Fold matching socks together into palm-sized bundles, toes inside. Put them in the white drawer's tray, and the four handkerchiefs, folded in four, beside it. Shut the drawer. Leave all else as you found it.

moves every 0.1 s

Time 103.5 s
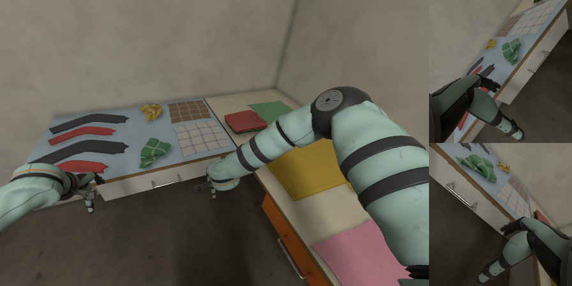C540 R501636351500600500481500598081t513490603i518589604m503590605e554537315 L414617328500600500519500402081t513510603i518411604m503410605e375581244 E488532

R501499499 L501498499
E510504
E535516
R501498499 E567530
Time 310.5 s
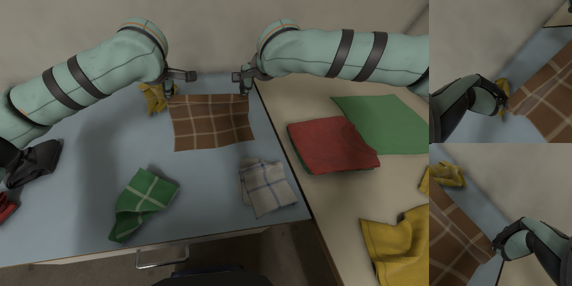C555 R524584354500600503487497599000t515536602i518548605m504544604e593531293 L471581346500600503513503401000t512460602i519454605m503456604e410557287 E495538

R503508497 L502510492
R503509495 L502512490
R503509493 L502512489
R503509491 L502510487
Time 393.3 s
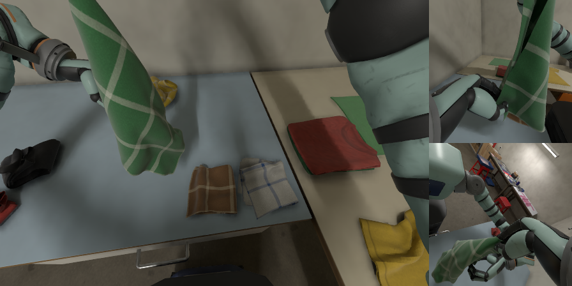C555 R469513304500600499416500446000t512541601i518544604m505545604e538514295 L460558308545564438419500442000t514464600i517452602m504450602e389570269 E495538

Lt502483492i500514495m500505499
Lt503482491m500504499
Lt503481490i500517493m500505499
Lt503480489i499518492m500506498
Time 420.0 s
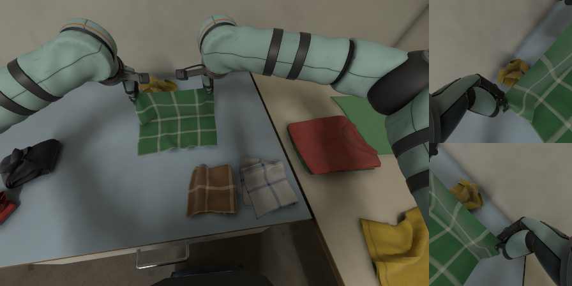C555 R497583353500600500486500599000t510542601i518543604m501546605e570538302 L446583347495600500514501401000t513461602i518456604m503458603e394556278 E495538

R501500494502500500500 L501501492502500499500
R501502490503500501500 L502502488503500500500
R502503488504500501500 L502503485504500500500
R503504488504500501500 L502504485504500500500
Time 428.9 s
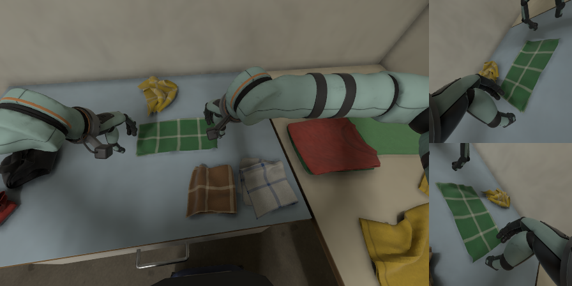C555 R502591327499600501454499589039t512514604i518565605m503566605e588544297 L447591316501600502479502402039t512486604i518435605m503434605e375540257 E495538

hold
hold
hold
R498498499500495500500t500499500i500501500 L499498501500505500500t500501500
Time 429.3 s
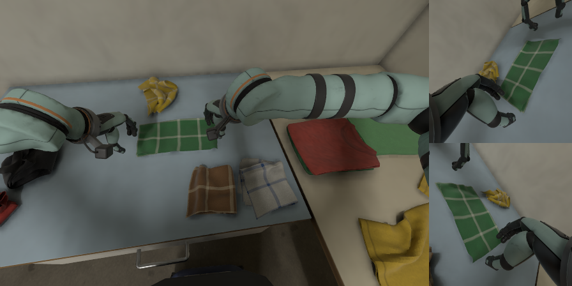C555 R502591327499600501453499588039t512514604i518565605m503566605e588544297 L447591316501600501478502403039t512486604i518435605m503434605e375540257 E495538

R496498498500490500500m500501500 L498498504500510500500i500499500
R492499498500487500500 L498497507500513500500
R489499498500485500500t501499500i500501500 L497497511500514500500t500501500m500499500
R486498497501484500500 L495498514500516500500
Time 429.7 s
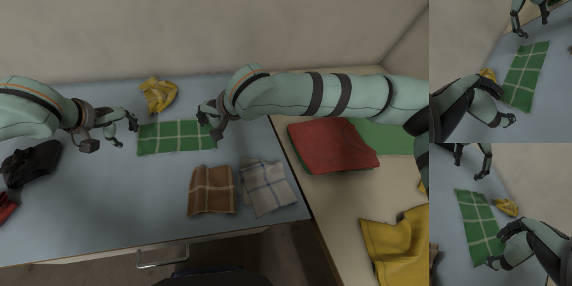C555 R498591326499600501436499576041t513513604i518566605m503567605e587545297 L445591320501600501458501409041t512487604i518434605m503434605e374540256 E495538

R483498497500483501500t500499500 L494497515501518500500t500501500i500499500
R481499497500481501500t500499500 L494496516501518500500
R480499497500481500500t500499500i500501500m500501500 L495497517501518500500t500501500m500499500
R480498497500482500500 L496497517500519500500
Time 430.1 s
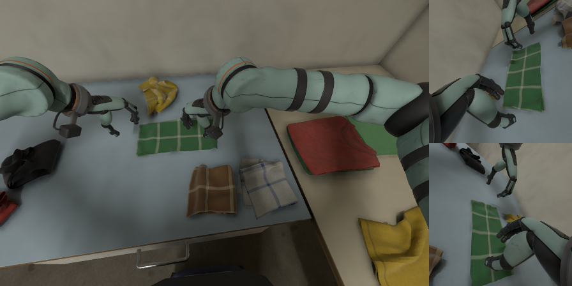C555 R489591325499600501417499555043t513512604i518567605m503567605e583548299 L443590328501600501435502424042t512488604i518433605m503433605e375541257 E495538

R480498497500482501500t500499500 L497498516500518500500
R480499497500483501500 L499498513501517500500
R479499496500484501500 L501498511501516500500
R477501496501485500500 L504501510501516500500e511508516
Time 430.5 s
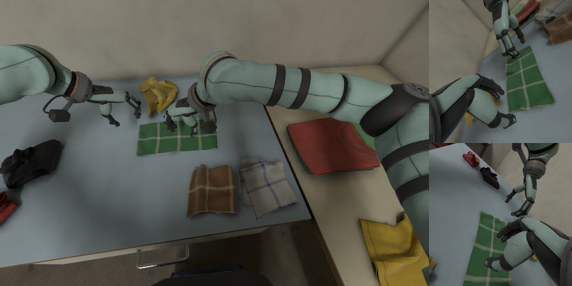C555 R479592324499600500405499532044t513511604i518567605m503567605e575550301 L442590334502600501417502444043t512488604i518433605m503433605e378545262 E495538

R474503496501485500500 L508504510501515500500
R471505495500485501500 L511506510500515500500
R470507495500485501500 L512508510500515501500
R471508495500486500500 L513509509501515501500
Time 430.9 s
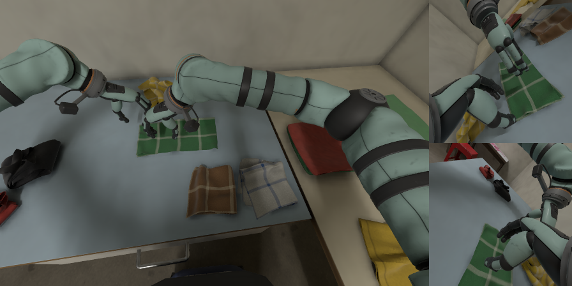C555 R466595323499600499400499509044t513511604i518567605m503567605e562554303 L447594339502600500406502465043t512488604i518433605m503433605e384550269 E495538

R473509496501486500500 L513510507501514500500
R477509496501487501500 L512511506500512500500
R482510496500489501500 L510511505500511500500
R489510497500492501500 L507511502501509500500
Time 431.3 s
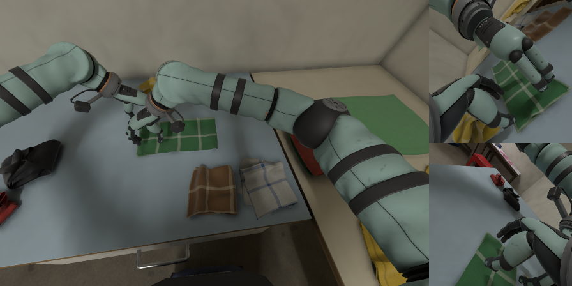C555 R456600322498600499400498490044t513511604i518567605m503567605e549559302 L451600342503600500401503483043t512488604i518433605m503433605e392555276 E495538

R495510498501494501500 L504511500501506500500
R499510498 L503511500
R501511499 L501511499
R501510499500500500500 L501509499
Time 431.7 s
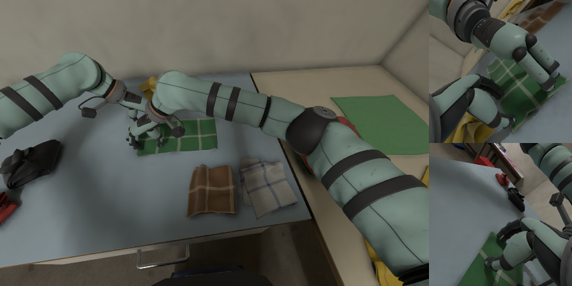C555 R455606322498600500401498486044t513511604i518567605m503567605e547563300 L452606342503600500401503487043t512488604i518433605m503433605e394558277 E495538

R501508499 L501507499
R501505499 L501505499
R501503499 L501503499
L500503499
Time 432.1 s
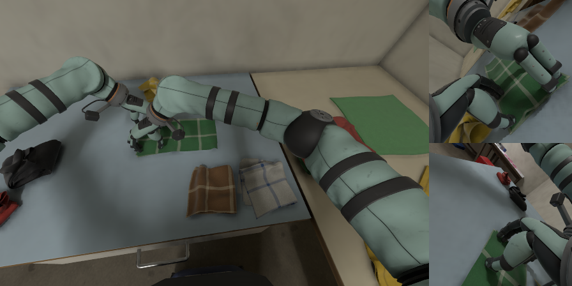C555 R455608322498600500401498486044t512511604i518567605m503567605e546564301 L452608343503600501401503487044t512489604i518433605m503433605e394560278 E495538

hold
R501503500m501500500 Lt502500501
hold
Rt501502500i500498500m501498500 Lm500501500
Rt501506500i500496500m500498500 L499503499t501495500i500503500m500502500
R500503499t501513498i500492499m500496499 Lt501488498i500507499m500504499
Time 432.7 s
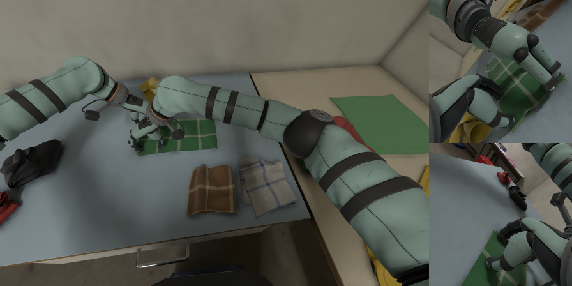C555 R455608322498600500401498487042t512512604i518565605m504566605e546564301 L451607343502600501401502487041t512488604i518434605m503434605e394560278 E495538

R499503499t502523496i499486498m500493499 L498503499t502479496i499513498m500507498
R498503499t503531491i499481495m500489497 L498503499t503470492i499518496m501511497
R498502500i499484496m500490498 Li499515497m501510498
Rt501513496m500492499 L499501499t501486496i500510498m500508499
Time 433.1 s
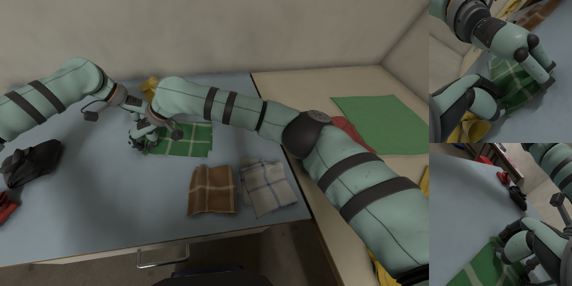C555 R454608322498600499401498486003t514538598i517550602m504555602e545565300 L451608342503600500401503487003t514463599i517450602m504444603e394560277 E495538

R500500499t500500501i500497500m500497501 L498500498t500498501i500504500
R499500498t500497503i500498501 L498500498t500503502i500502500m500502501
Rt500495503i501499501m500500501 L498500499t499505503i500501501
R499500499t500495503i501500501m500500501 L498500499t499505502m500501501
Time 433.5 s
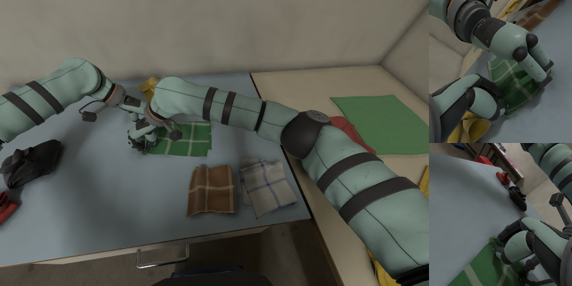C555 R453608322498600499401498487004t513534601i517549603m504553603e544565300 L450608342503600501401503486004t514465601i517450603m504447603e393560276 E495538

R499501499t500495502i501502501 L498500499t499506502i500499501m500500501
R499501499t500498501i500501501m500500501 L498501499t499509503i501496502m500499502
R499501499t500499501m500500501 L498501499t499510503
R499501499t500502500i500499501m500499501 L498501498t499506502i501498501m500501501
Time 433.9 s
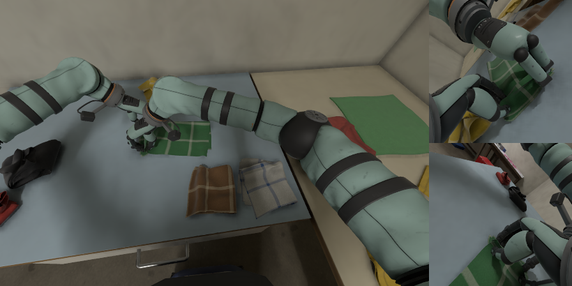C555 R452608322498600499401498486006t513532602i517548603m504552604e543565300 L449608342503600501401503486011t513471603i518448605m504446605e393560276 E495538

R499501499t501509497i500495499m500497500 L498502498t500500501i500501500m500501500
R498501499t502516493i500490496m500494498 L497503499t501491498i499507498m500504499
Rt502519492i499488495m500493498 Lt502482493i499513495m500507497
R499501499t503521490i499487494m500493497 L498502499t503476488i499517493m500510496
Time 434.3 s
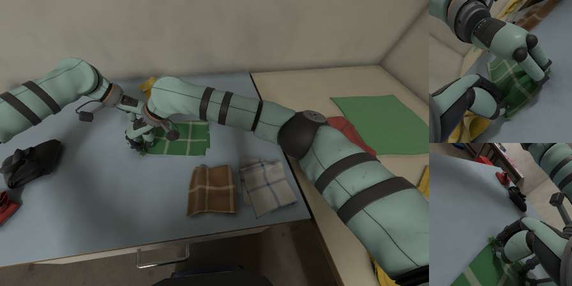C555 R452608322498600499401498486001t513534602i517547604m504548603e543564300 L448608342503600501401503487002t514465602i517452604m504449604e392560276 E495538

R499501499t503523488i499485493m500493497 L498502499t503476487i499516492m500510496
R499501499t504524487i500483492m500492497
R498501499 L498501499t503478488i500517492
Rt504524487i500482492 L498501499t504477487i502518492
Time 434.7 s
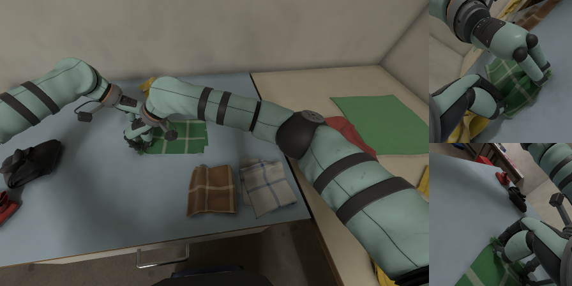C555 R451608322498600499401498486000t511535602i514548604m503547604e542564300 L448608342503600501401503487000t513463601i516451604m503453603e392560276 E495538

Lm501506497
Rt505525487m501492497 Lm501507497
Ri499482491m501492496 Lt503477487i499519491
Ri497482491
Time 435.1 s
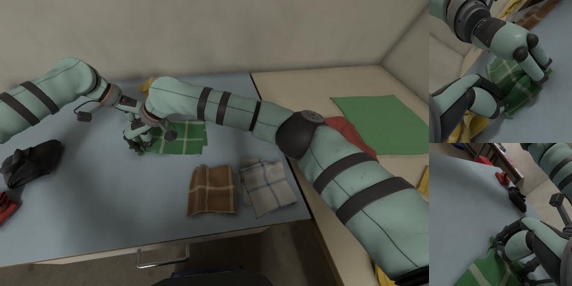C555 R451608321498600499401498486000t511537601i518546604m503547604e542564300 L448608342503600501401503487000t514463602i517451604m504453603e392560276 E495538

Rt505524487m501491496
hold
hold
R501498499 L500498499
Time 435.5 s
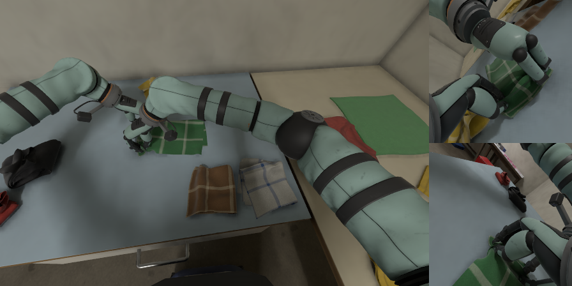C555 R451608321498600500401498486000t511537602i520546604m504547604e542564300 L448608342503600501401503487000t513463602i516451604m504453603e392560276 E495538

R501493499 L500493499
R502485499 L501486499m500507497
R502479498e502486504 L503479499i501520491
R502476496e501485504 L504476498e502487504
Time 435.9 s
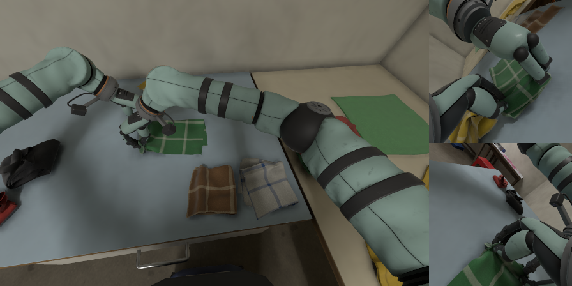C555 R451601321498600500401498487000t511537602i520545604m504547604e543560300 L448601341503600500401503487000t513463602i516452604m503454603e391557275 E495538

R503476497 L503476498t504476487
R502475497 L502475498
R502475497 L502474496m501507497
R502472495 L501472495i501521490
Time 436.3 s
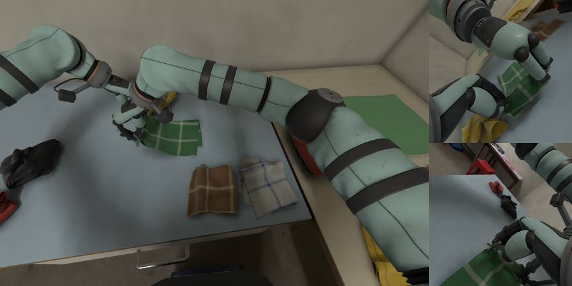C555 R452590320498600500401498487000t511538602i520545604m504547604e544554301 L449590340503600501401503486000t513463602i516451605m504454604e391551275 E495538

R502470494 L502470494t504475486
R502470493 L502469493m500508496
R502470493 L502470492i500521490
R501470492 L502471492
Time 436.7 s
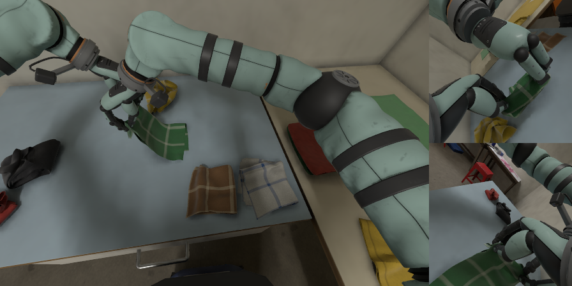C555 R452577317498600500401498487000t511538602i520545604m504547604e544546302 L449577338503600501401503486000t514463602i517451605m504454604e389545274 E495538

R501472491 L501472491
R501473489 L500473489m500508496
R501473486 L501473486
R500473483 L500473483
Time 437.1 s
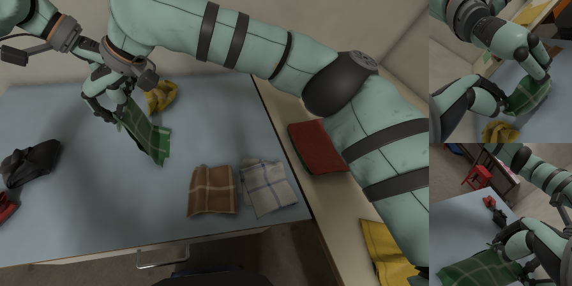C555 R452566312498600500401498487000t511538602i520545604m504547604e545539302 L449566332503600501401503486000t515463602i518452605m504454604e387539272 E495538

R499473480 L499473480m500508496
R499475478 L499476479e494486491
R499479478 L499479478e493487489
R500484478 L499484477t502474485
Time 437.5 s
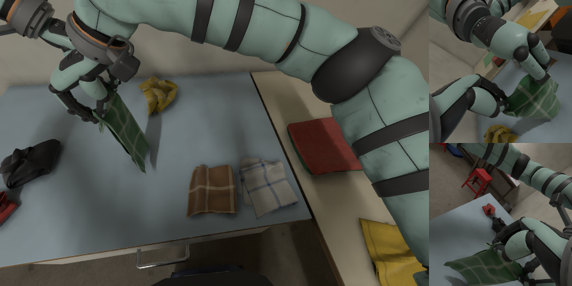C555 R451556303498600500401498487000t511538602i520545604m504547604e544532301 L448556323502600501401503486000t515463602i518452605m503455604e383533266 E495538

R500489478 L499489478
R499494477 L500494477i498522490
R499497475 L499496475
R499497473 L499497473
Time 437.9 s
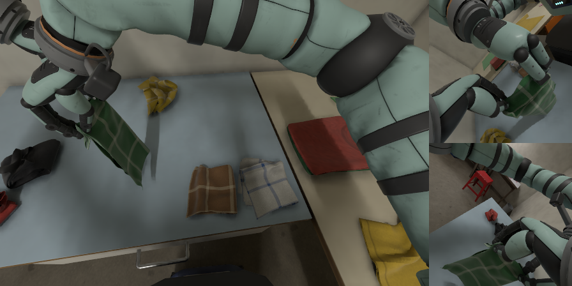C555 R450554293498600500401498487000t511538602i520545604m504547604e544528300 L447554313503600501401503486000t514463603i517452605m503455604e379530259 E495538

R500497472e499492498 L499498472i499522489m501508496
R500498471 L499498472t503473485
R500498472 L500498473
R499498475 L500498476
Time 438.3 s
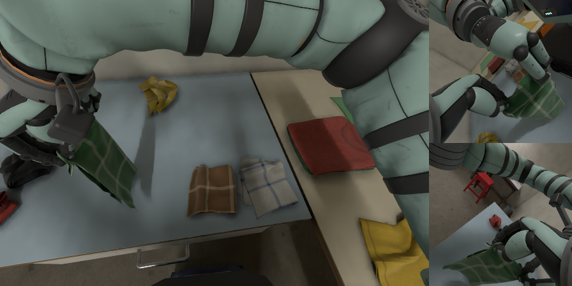C555 R449554281498600500401498487000t511538602i520545604m504547604e543524300 L446554302503600501401503486000t514463603i517452605m505455604e374528250 E495538

R500498480 L500498479t503473484
R500498485 L500498485
R501499490 L500498490
R501499495 L501499495
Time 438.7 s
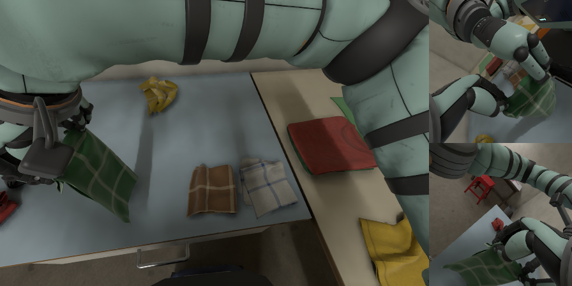C555 R449554275498600500401498487000t511538602i520545604m504547604e542522299 L446554296503600501401503486000t514463603i517452606m505455604e372527245 E495538

L501499498
hold
hold
hold
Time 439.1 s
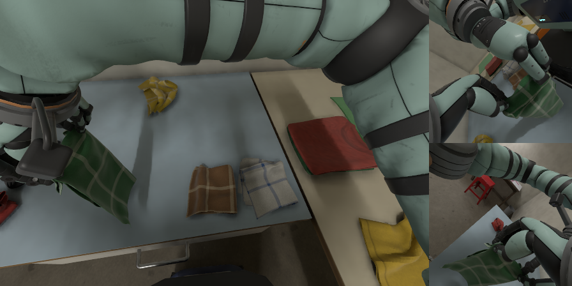C555 R449554275498600499401498486000t511538602i520545604m504547604e542522299 L446554296503600500401503487000t514463603i517452606m505455604e372527244 E495538

R497499498 L497499499
R493500497 L492500498
R488501497 L488501497
R484502497 L485501496
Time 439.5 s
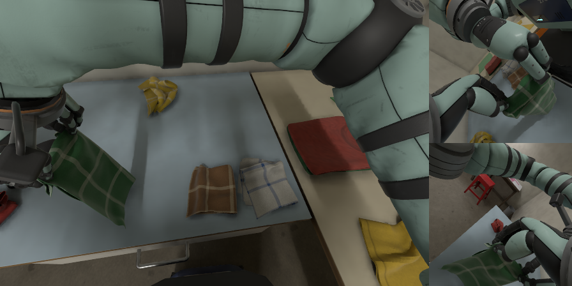C555 R444554275498600499401498486000t511538602i520545604m504547604e538522298 L441555295503600500401503487000t514463603i517452606m505455604e371527241 E495538

R485503497 L485502496
R489504497 L488503497500500501500
R495505498 L494505499
R500506499 L500507499
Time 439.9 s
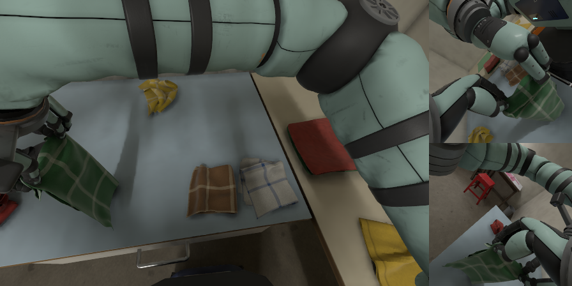C555 R440557274498600499401498486000t511538602i520545604m504547604e534523297 L437557295502600500401502486000t514463603i517452606m505455604e370526237 E495538

R503508499 L504509499
R504510499 L505510500
R506509499 L506508500
R507507500 L507507499
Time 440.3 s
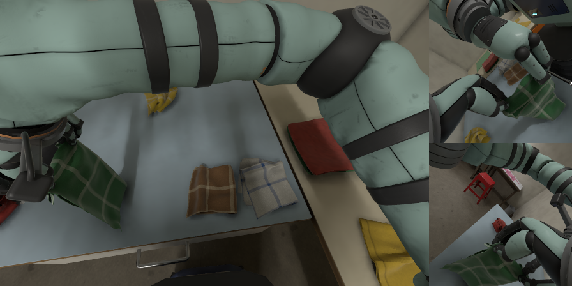C555 R441562274498600499401498487000t511538602i520545604m504547604e535526298 L438562295502600500401502487000t514463603i517452606m505455604e370527237 E495538

R510505500 L510505500
R515503501 L514503501
R519502502 L518502502
R520502502 L521502502e505502517
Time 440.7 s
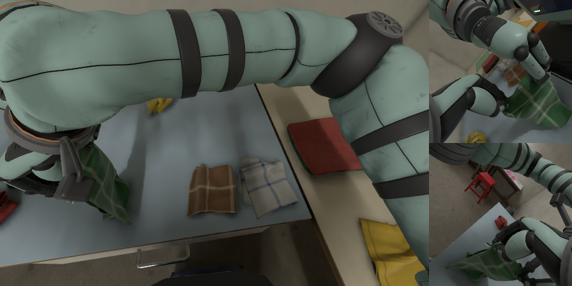C555 R448564275498600500401498487000t511538602i520545604m504547604e541528300 L445564296502600500401502486000t514463603i517452606m505455604e371529242 E495538

R521503502 L521502501e505503517
R521503501 L521502501e506506519
R519504501 L519505502e506507518
R518506502 L518506502
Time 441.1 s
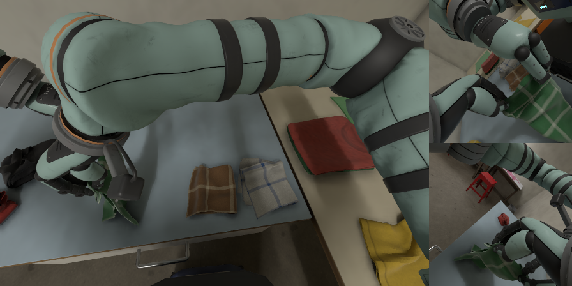C555 R456566276498600500401498487000t511538602i520545604m504547604e549529302 L453566297502600500401502486000t514463603i517452606m505455604e373531249 E495538

R517509502 L517508501
R517510501 L518510501
R517512501 L517512501
R517512501 L516512501
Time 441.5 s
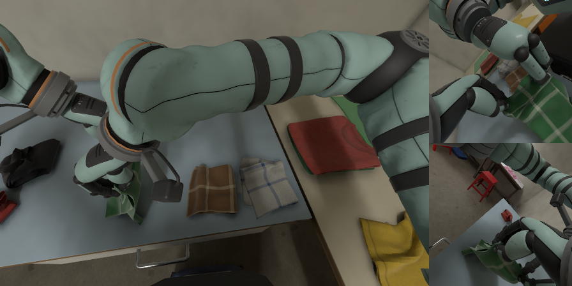C555 R463571277498600500401498486000t511538602i520545604m504547604e556533303 L460571297502600500401502486000t514463603i517452606m505455604e376534256 E495538

R515512501 L515512501
R514513501 L514512501
R514513501 L514513501
R514513501 L514513500
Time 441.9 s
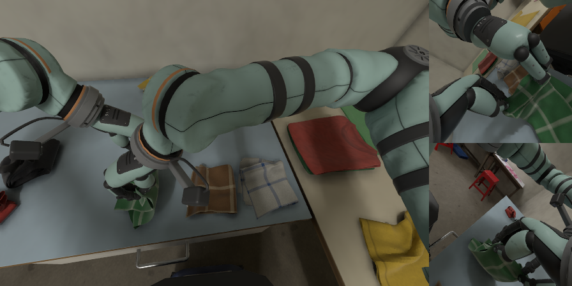C555 R469577278498600500401498487000t511538602i520545604m504547604e562537303 L466578298502600500401502486000t514463603i517452606m505455604e378537261 E495538

R513514500 L513514500
R512514500 L512514501
R511513500 L511513501
R510512501 L510511500
